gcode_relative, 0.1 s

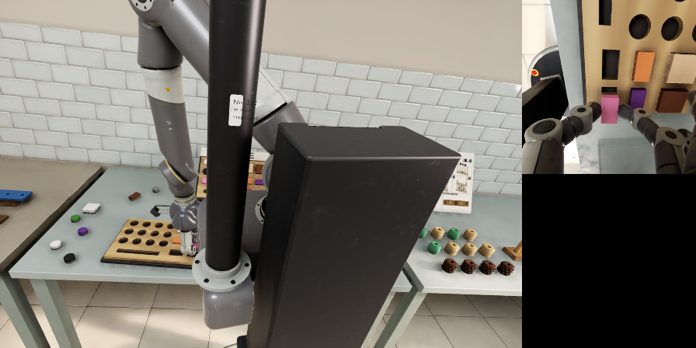R 301 192 66, 2 -12 -99, 97 -25 5, 21, tips 0 -22 176, 30 110 167, 0 22 178, -30 110 167. Base. Camera -347 206 689, 84 -27 -48, -24 -96 11

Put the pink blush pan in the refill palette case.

G91 G1 X-0.1 Y-0.2 Z-1.5 A0.0 B0.0 C0.0 S5.8
